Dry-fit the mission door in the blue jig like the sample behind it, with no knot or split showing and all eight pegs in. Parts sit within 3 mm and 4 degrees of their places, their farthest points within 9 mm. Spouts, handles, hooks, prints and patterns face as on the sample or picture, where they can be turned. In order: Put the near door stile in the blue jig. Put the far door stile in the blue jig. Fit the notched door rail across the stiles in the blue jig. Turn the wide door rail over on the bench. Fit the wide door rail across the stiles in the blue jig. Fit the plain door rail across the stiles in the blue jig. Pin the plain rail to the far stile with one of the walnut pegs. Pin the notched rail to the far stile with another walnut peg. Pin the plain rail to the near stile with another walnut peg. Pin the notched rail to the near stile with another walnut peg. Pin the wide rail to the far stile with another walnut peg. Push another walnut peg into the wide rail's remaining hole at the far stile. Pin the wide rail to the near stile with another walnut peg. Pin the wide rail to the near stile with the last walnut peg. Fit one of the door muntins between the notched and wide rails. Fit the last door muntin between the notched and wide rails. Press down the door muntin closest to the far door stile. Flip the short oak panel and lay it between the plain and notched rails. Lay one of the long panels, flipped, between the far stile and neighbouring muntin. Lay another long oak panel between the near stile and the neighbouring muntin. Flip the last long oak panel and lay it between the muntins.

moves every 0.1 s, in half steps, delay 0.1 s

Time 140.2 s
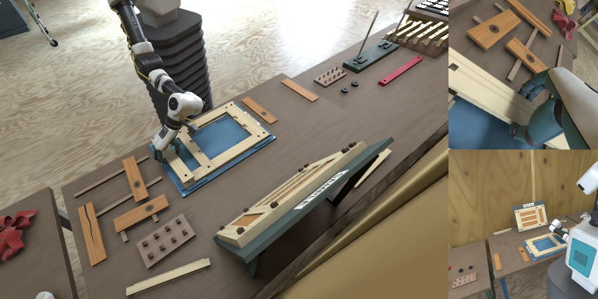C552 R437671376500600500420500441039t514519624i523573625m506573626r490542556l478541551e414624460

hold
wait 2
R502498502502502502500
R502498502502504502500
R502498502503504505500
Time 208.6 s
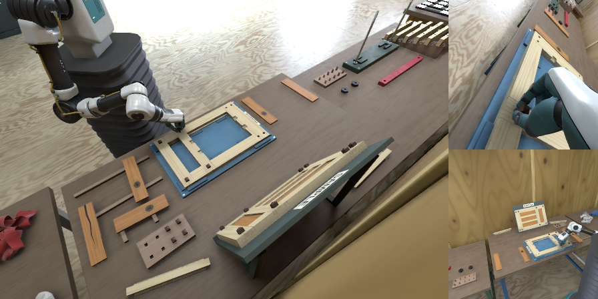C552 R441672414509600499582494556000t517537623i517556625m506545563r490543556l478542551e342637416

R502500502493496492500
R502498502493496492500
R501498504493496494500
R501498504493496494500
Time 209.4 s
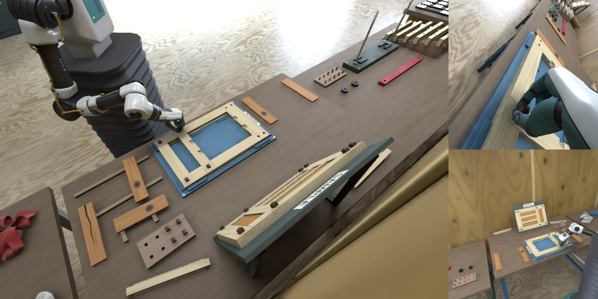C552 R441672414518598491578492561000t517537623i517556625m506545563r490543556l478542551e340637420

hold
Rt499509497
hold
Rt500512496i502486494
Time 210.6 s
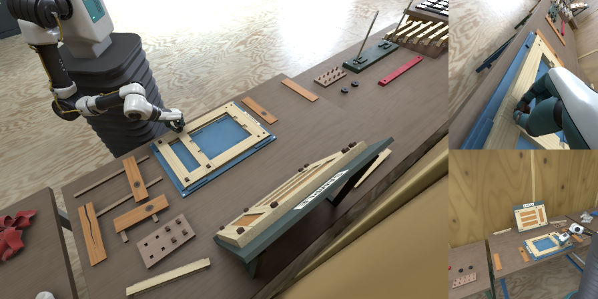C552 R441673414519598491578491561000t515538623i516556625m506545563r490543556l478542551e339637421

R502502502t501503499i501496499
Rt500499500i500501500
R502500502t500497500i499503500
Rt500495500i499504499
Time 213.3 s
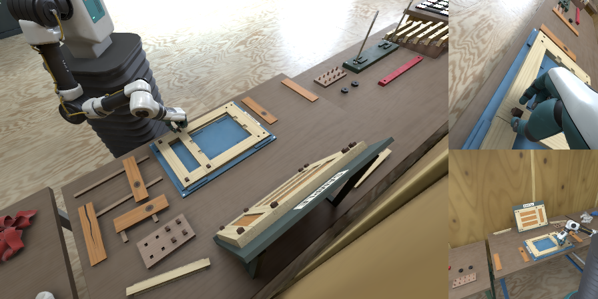C552 R441670414500600499580501560012t515528624i515566625m507543574r490540566l479539560e348637415

R505496505t503530488i504475489l501500497
Rt502519492i502483493m500500497r500500497l501500497
Rt502517494m500500497r500500497
Rt503516494i503484494m500500497l500500497
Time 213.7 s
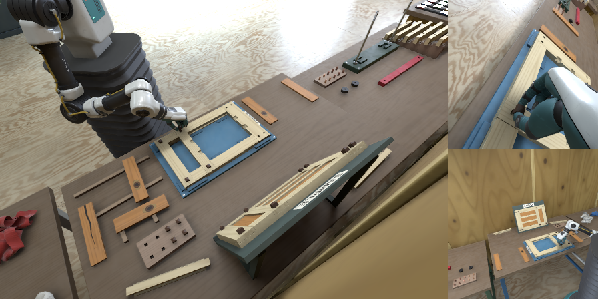C552 R441670414500600499580501560000t515536622i516559623m507543571r490540563l479539557e349638416

R500498502t502514495i502486495m500500497r500500497l500500498
Rt502511496i502489496m500500497l500500498
Rt501508498i501492498m500500497r500501497l500501498
Rt501505499i501495499m500500497
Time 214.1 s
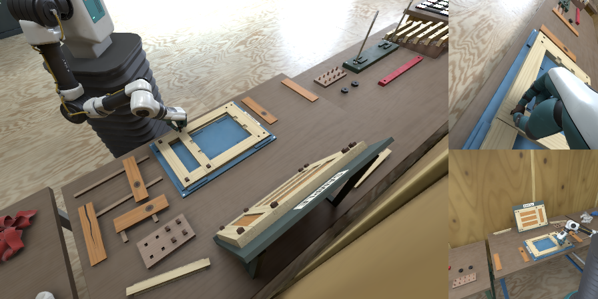C552 R441670414500600499580501560001t515535623i516559624m507543567r491540559l479539554e349638416

Ri501493498l500501498
R500498502500504500500t501506498m500501498r499501499l500501499
R500498502500506500500t501509498i502490497l500501499
R500496502500508500500r499501499l500501499
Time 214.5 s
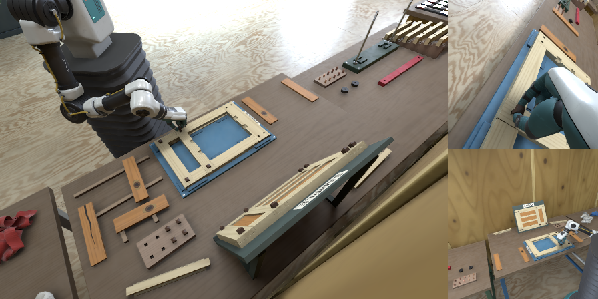C552 R441670414500600499581501559002t515535623i516559624m507544564r490541557l479540552e349638416

R500496502500508500500m499501499r500501499
R498496500500506500500t501510497
R498498500500504500500i501490497r500501499
hold
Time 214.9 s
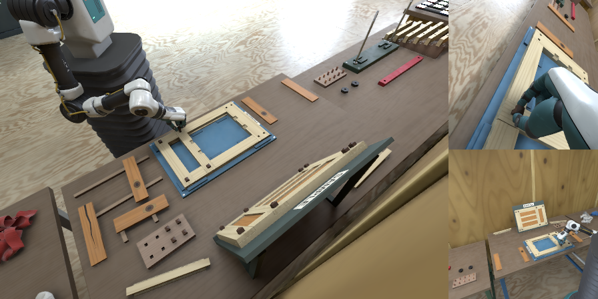C552 R441669414500600500584500555002t515535624i517559624m506545563r490542556l478541551e347638417

R502498502
hold
hold
R502498502500504500500
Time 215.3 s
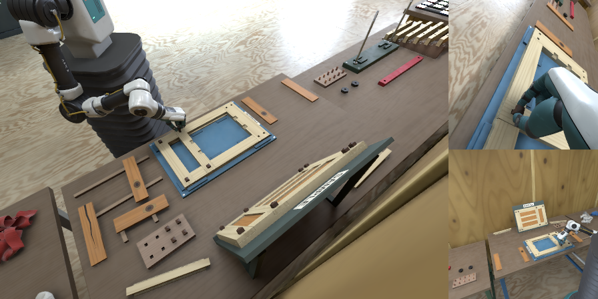C552 R441670414500600500584500554002t515535624i516559625m506545562r490543556l478541551e347638417

R502498502500506500500
R501502504500506500500
R502506502
R500510502
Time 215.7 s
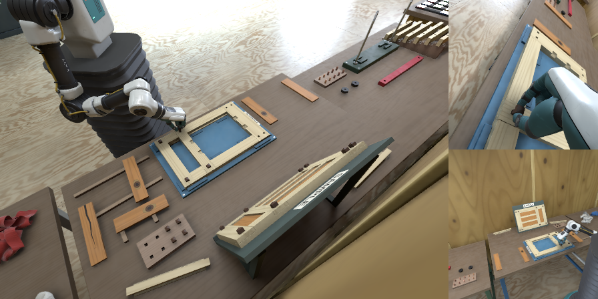C552 R441670414500600500586500552002t515535624i516559625m506545562r490543556l478541551e347638418

R500510502i502489496r500501500
hold
hold
hold
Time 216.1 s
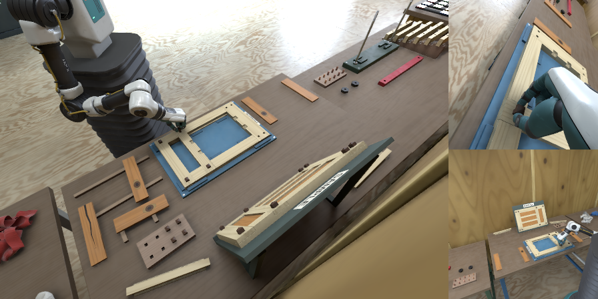C552 R441671414500600500586500551002t514535624i517558624m506545562r490543556l478541551e347638419

R500500502t501505499i500495498
R500496502t500501500i499500500
R502488502t500498500i500502500
R502482502
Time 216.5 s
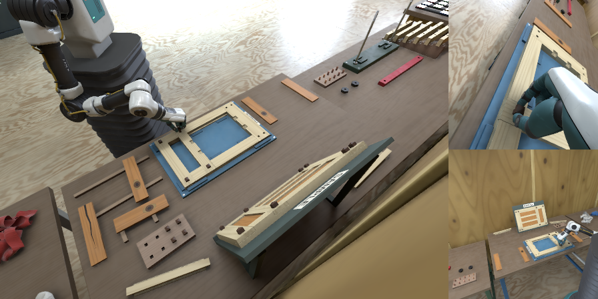C552 R441671414500600500586500551003t514534624i517559625m506545562r490543556l478541551e347638419

R502476502
R502478502
R502486502t500499500i499500500m500499504r500499502l500499502
Rt501498501i499501501m500499506r500498506l501498505
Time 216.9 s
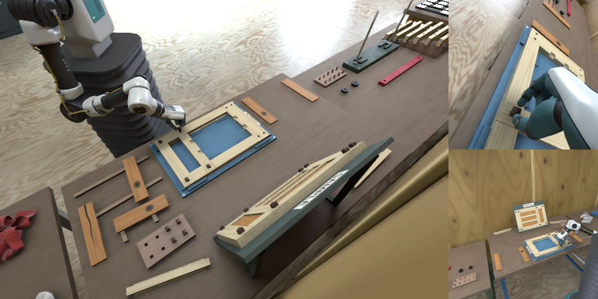C552 R441668414500600500586500551005t514533624i517560624m506545562r490543556l478541551e347638418

Ri499502501m500499505r500499504l500499504
Ri499502501m500498505r500498506l501498503
Ri499501500m500498504r500499505l500499504
Rt500506500i500495500m500500506r500499505l501499505
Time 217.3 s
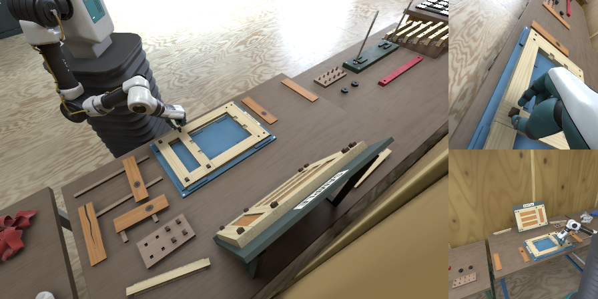C552 R441667414500600500586500551007t515531625i516562626m506543568r490541561l478540555e348638418

hold
Rt500506500i500494500
Rt500506500i500494500
Rt500505500i501495500
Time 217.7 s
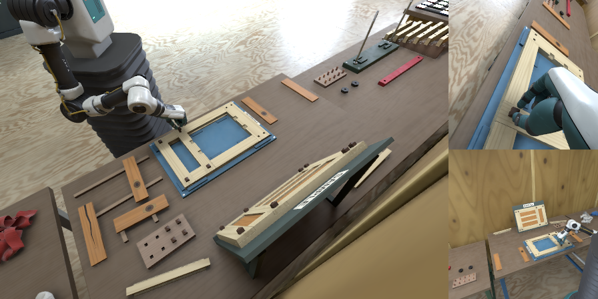C552 R441667414500600500586500551000t515537625i516557626m506543574r490540566l479539560e348638418

Rt500505500i501494500
Rt500505498i501494498l500500499
R500500502t501513495i502486495m500500498r500500498l500501498
R500504502t501515494i502484494m500500497r500500497l501500497
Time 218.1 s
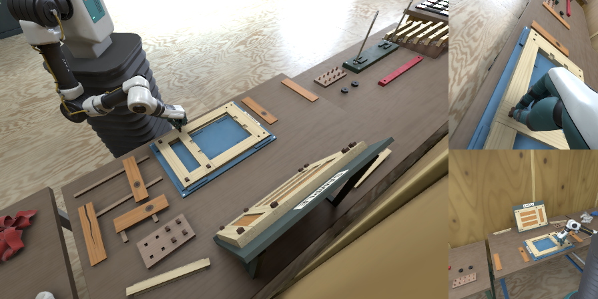C552 R441667414500600500586500551000t515541625i517552626m506543574r490540566l479539559e348638418

R500508500t500506498i501494498m500500497l501501497
R500510500t501508497i502492497m500500497r500500497
R498516500t502519493i503482492m500500497r500500497l500500498
R498520500t502517494i503484493m500500497l500500498
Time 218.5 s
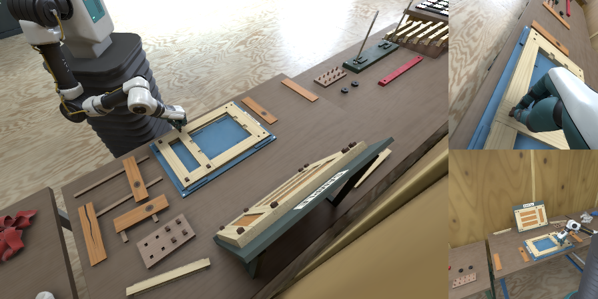C552 R441668414500600500586500551000t515541624i517552626m506543570r490541562l479540556e347638418

R498524502t501512496i501488495m500500497r500501498
R498528502t501512495i500486494l500501499
R496532501t502514495i502485494
R496534501t503515494i503484493
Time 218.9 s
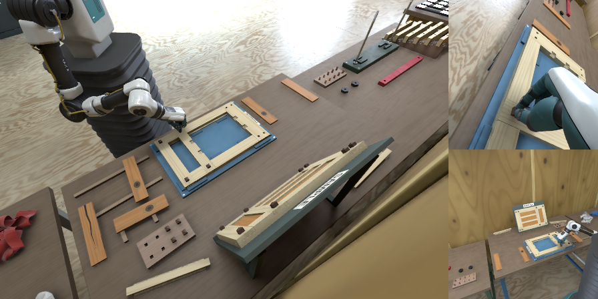C552 R441671414501600500586499551000t514542624i516552626m506544567r490541560l479540554e346638418

R494532501t503516494i503483493
R493534503499500504500t503517493i503482492r499500499l500500499
Rt503518493i503481492m500501499
Rt502519492i501480491r500501499
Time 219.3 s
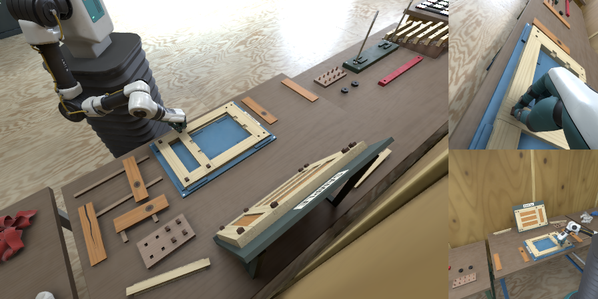C552 R441672414502600499586499551000t515542624i520551626m506544567r490541560l478540554e346638419

Rt503521491i502479490r500501499l500501499
hold
R494528501t504522491i504478490m500500499r500500499
R496500501499500504500t503514494i503486493m500500501r500499501l501499501
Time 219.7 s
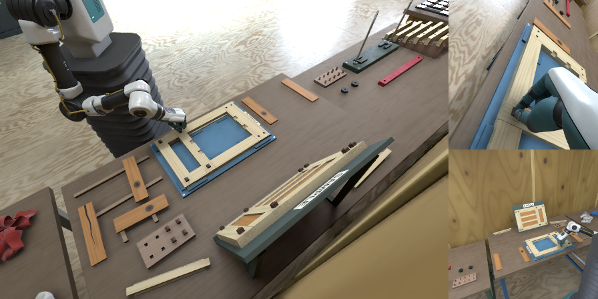C552 R441672414502600499586499551000t514542624i517552625m506544566r490542559l478541553e346638419

R501472496500502500500t502499499i500501499m500499505r500498503l501499504
R504464474500512498500t501487501i497514501m500499508r500497504l501497504
R506470446500522498500t501486501i498513500r500499506l500499505
R507488411500534502500i498511500m500500502l500499504
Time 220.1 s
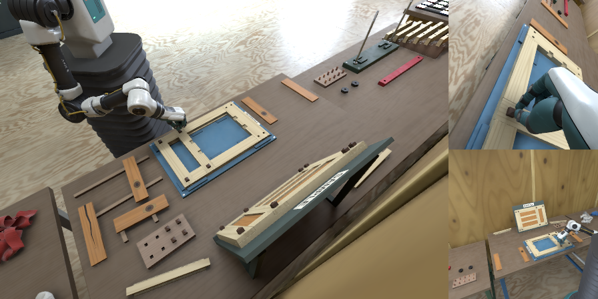C552 R442668412502600499587499549000t515540623i517555625m506543570r490540561l479540556e346637416

R509494385500544502500t500495500m500500501l500500502
R512496368500550500500m500500501l500500501
R511498363500552500500r500500501
R513498364498552500500
